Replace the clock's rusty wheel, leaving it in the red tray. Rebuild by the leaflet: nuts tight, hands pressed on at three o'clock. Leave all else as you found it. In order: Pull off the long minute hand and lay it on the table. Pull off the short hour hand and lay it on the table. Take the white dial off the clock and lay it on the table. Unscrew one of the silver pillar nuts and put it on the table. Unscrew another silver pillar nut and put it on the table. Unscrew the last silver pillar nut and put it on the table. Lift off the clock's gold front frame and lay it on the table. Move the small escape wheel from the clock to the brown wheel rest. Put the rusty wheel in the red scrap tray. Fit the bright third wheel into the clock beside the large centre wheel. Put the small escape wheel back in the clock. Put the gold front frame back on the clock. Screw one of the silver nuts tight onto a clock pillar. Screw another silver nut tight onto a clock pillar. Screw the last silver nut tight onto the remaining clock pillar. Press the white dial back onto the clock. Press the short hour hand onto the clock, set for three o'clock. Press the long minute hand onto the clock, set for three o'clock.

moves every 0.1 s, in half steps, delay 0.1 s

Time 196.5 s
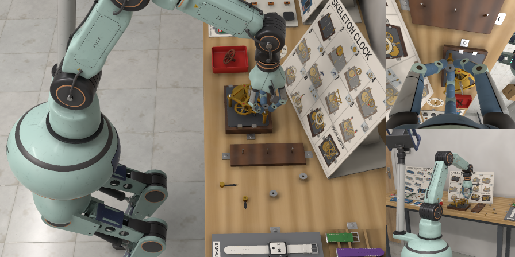C548 R537804539501600500408501540014t500484646i512507646m487507646e457710552

R500508500
R502508501
hold
R500502500
hold
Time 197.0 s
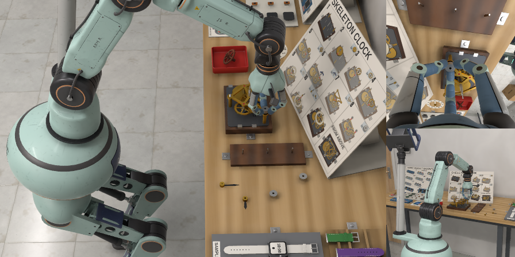C548 R537805539501600500408501540014t500485646i512507646m487507647e458711552

hold
R500502500500548500500
R500502500500598500500i487493493m514492492
R500502500500616500500
R502502501500620500500
R502502501500618500500
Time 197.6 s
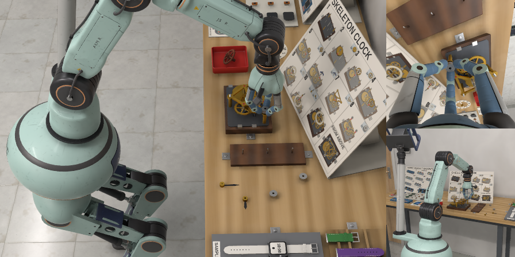C548 R537805539501600500456501590014t500485646i512507646m487508647e457711552

R500502500500618500500
R500502500500616500500
R502502501502616501500
R503502499502616501500
R501502498499616502500
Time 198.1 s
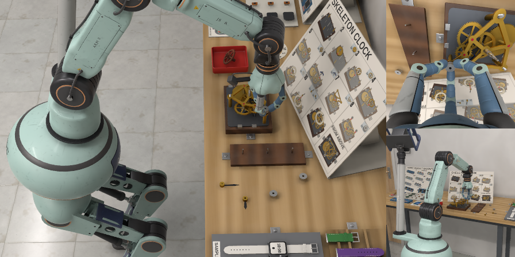C548 R537806539501600500562499579014t500485646i513507646m487508646e458711552

R500502500500616500500
R501502498500616500500
R501502498500616500500
R501502498500618500500
R501502498500620500500
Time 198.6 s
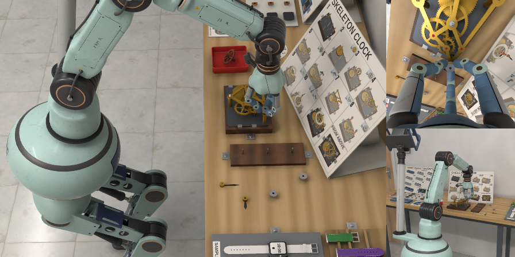C548 R537806539501600499598499479014t500485646i513507646m488508646e458711552

R501502498500616500500i485494493
R500502500500618500500
R498502499500618500500
R499502497500618500500
R500502500498616499500
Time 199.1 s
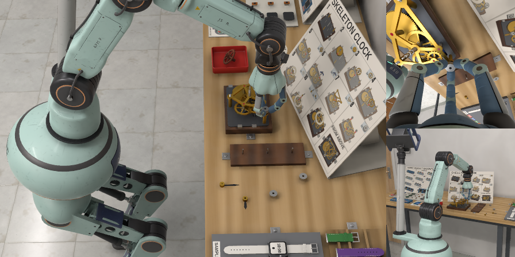C548 R537806539500600500524500403014t500485646i513507647m488508646e458711552

R500502500498618499500
R498502499500618500500t500508496i489496494m509493494
R498502499500618500500t500503499i496498498m503497498
R500502500500608500500t500499500i501500500m499501500
R500502500500568500500t500497500i503502500m498502500
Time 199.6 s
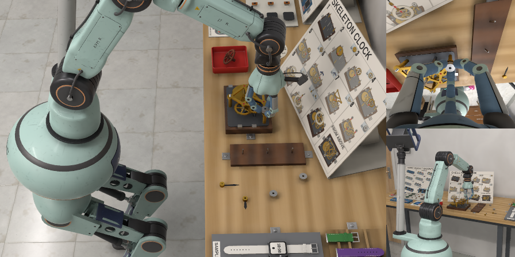C548 R537806539501600500424500435015t500484646i513507647m487508646e458711552

R500502500500516500500t500495500i504503500m496502500
R500500500500454500500i503502500
R500498500500406500500t500498500i503502500
R500498500500386500500
R500500500500384500500m499500500
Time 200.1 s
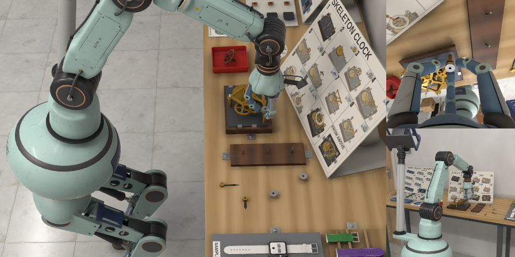C548 R537806539500600500444500417025t500479646i517510647m483510646e458711552

R500500500500382500500
R500500500500382500500
R500500500500382500500
R500500500502384501500
R500498500502384501500
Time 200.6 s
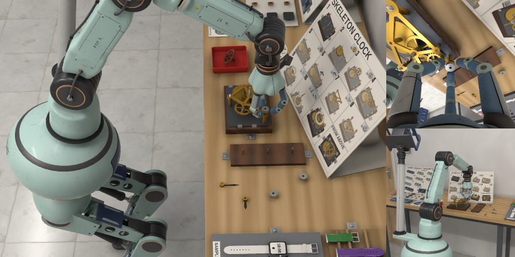C548 R537806539501600499551499414026t500479646i518511647m482510646e458711552

R500498500500384500500
R500500500500384500500
R500500500500382500500
R500500500500384500500
R500500500500384500500
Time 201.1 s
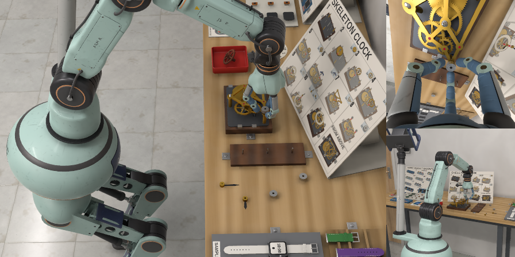C548 R537805539501600499600499508026t500479646i518511647m482510646e458711552

R502500501500384500500
R500500500500384500500
R500500500500384500500
R500500500500382500500
R500500500500384500500
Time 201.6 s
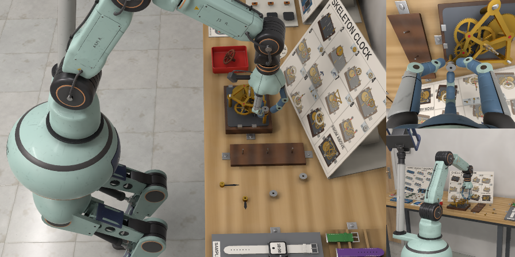C548 R537805539501600500536500593026t500479646i518511647m482510646e458711552

R500498500500384500500
R500498500500384500500
R500500500500382500500t500505500i496497500m504498500
R500500500500382500500
R500500500500390500500t500505500i496497500m504498500
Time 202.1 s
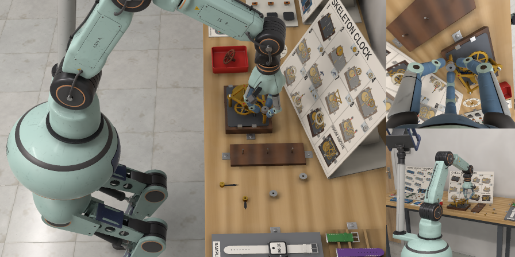C548 R537805539501600500432500573022t500482647i517510647m484510647e458711552

R500500500500434500500t500505500i495498500m504497500
R500500500500476500500t500499500i495498500m501500500
Rt500502499i497498499m504499499
Rt500506496i493495495m509496495
R500500500500510500500t500509496i491494494m512494494
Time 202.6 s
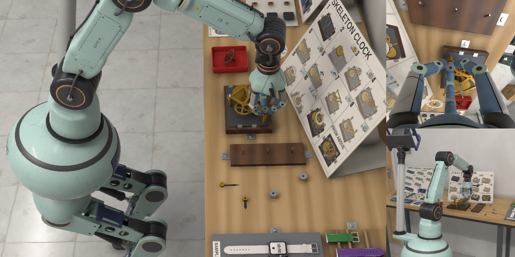C548 R537805539500600500408500539016t500484647i513508647m485508647e458711552

R500500500498550499500m511495494
R500500500498594499500
R500498500500614500500i490494495m510494495
R500498500500616500500t500509496i488494494m511493494
R500500500500618500500t500510495i487494492m512492493
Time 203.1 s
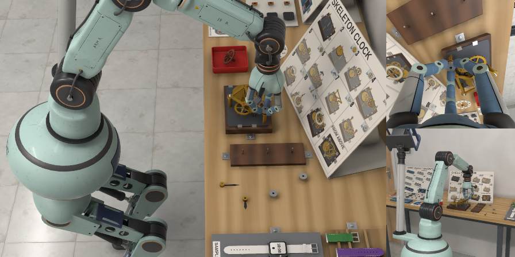C548 R537805539501600500456501590015t500485646i514507647m487508646e458711552

R500500500500618500500i486493492m512491493
R500498500500616500500
R500498500500616500500
R500500500500618500500
R500498500500620500500
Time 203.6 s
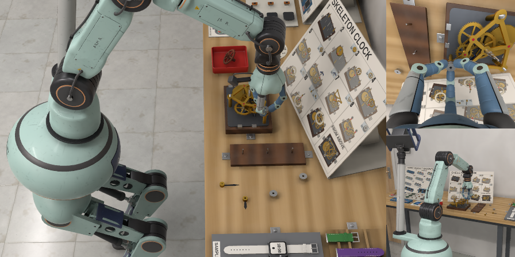C548 R537805539501600499570500571014t500485646i513507646m487507646e458711552

R500498500500616500500
R500500500500616500500
R500498500500618500500
R500498500500616500500
R500500500500616500500
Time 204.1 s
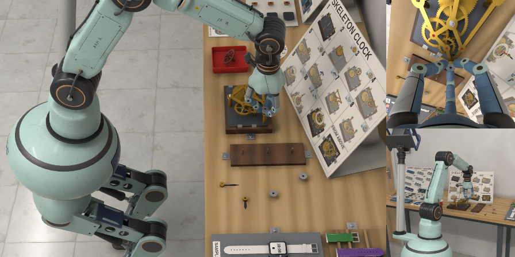C548 R537805539501600499598499479014t500485646i513507646m487507646e458711552

R500498500500618500500
R500498500500618500500
R500498500498618499500
R500498500498616499500
R500498500500616500500
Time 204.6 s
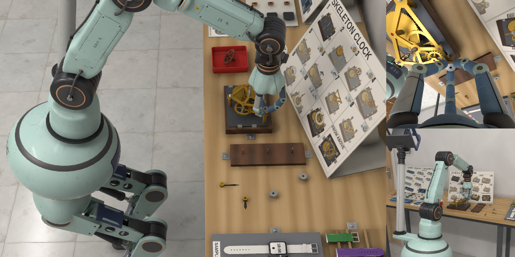C548 R537805539501600499512499401014t500485646i513507646m487507646e458711552

R500498500500616500500
R500500500500616500500t500508497i489495495m509494495
R500498500500616500500t500503499i496498498m503498498
R500498500500610500500t500499500i501500500m499501500
R500500500498568499500t500497500i503502500m497501500
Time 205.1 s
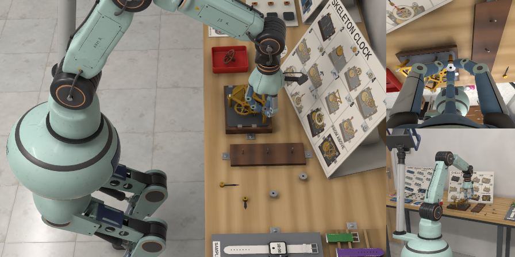C548 R537805539500600500424500435015t500485647i514507647m486508646e458711552

R500500500498516499500t500496500i503502500m497501500
R500500500500454500500
R500500500502406501500i502502500m498501500
R498500499500386500500t500499500m499501500
R500500500500382500500t500499500m499501500
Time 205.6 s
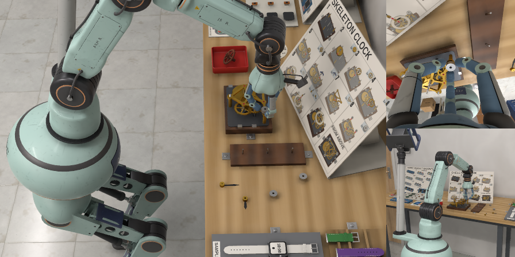C548 R537805539501600500444500417023t500480647i517509647m483509646e458711552

R500500500500382500500t500499500
R500502500500384500500
R500500500500382500500
R500500500500382500500
R500500500500382500500
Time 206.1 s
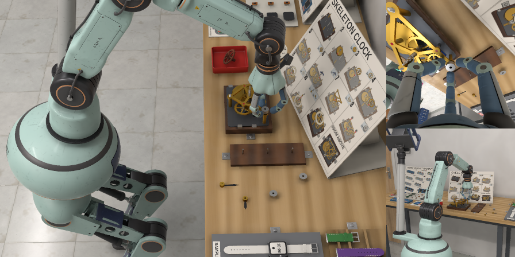C548 R537805539501600499550499414025t500479647i518510646m482510646e458711552

R500500500500382500500
R500500500500382500500
R500500500500384500500
R500500500500384500500
R500500500499382502500
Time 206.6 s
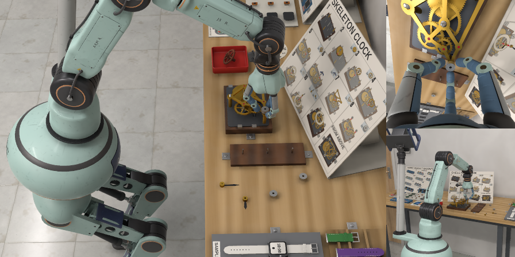C548 R537805539502600500598499520025t500479647i518510646m482510646e457711552

R500500500499384502500
R500500500500382500500
R500500500500384500500
R500500500500382500500
R500500500500384500500
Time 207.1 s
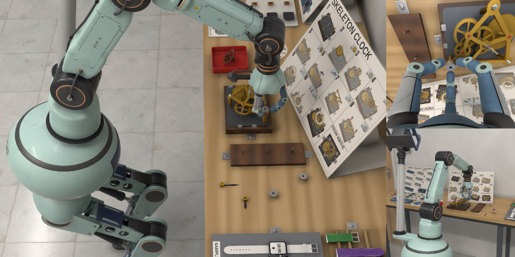C548 R537805539501600500536500593025t500479647i518510646m482510646e458711552

R500500500500382500500
R500500500500384500500
R500500500500384500500t500505500i496498500m504498500
R500500500500382500500
R500500500500392500500t500505500i496498500m504498500
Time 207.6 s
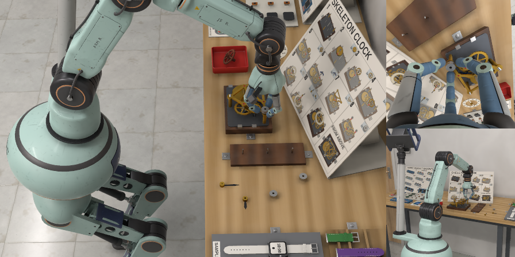C548 R537805539501600500432501573021t500482647i517509647m483509647e458711552

R500500500500434500500t500505500i496498500m504498500
R500500500500478500500t500500499i495498500m504498500
Rt500502499i499499499m502499499
Rt500506497i494496496m507497496
R500500500500508500500t500511495i490494493m512494493
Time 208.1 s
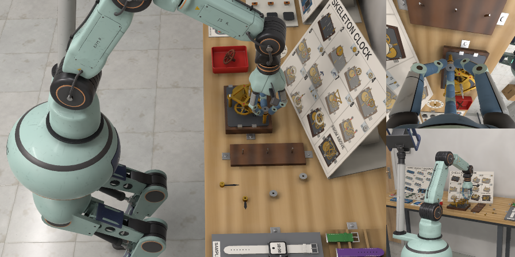C548 R537805539500600500408500540016t500484647i514508647m486508647e458711552

R500500500500550500500t500513494i486492492m514492492
R500500500500594500500i487493493
R500498500500614500500t500511495
R500498500500618500500
R499498502500616500500
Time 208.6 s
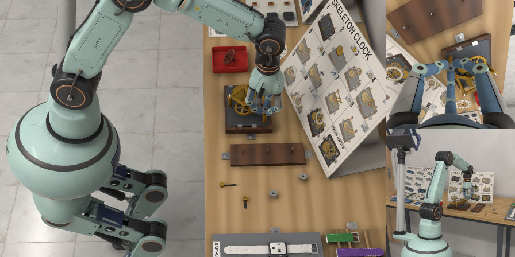C548 R537806539501600500456500590014t500486646i513506646m487508646e458711552

R499498502500616500500
R500500500500618500500i486495493m512490492
R502500501500618500500
R502498501499616502500
R500498500500616500500
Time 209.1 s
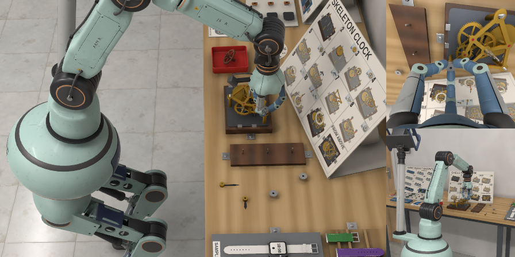C548 R537806539501600500562500578014t500486646i513506646m487508646e458711552

R500500500500616500500
R500498500500616500500
R501498498500616500500
R501500498500616500500i485496493
R501500498500616500500
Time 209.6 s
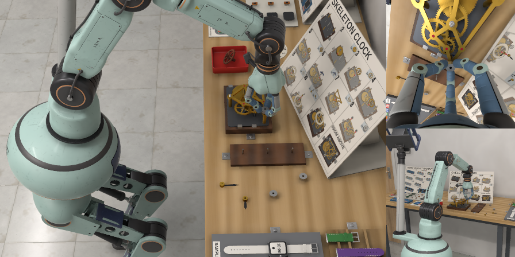C548 R537806539501600499598499478014t500486646i513506646m487508646e458711552

R501498498500616500500
R501498498500618500500
R499500497500616500500
R498498499498616499500
R498498499498616499500
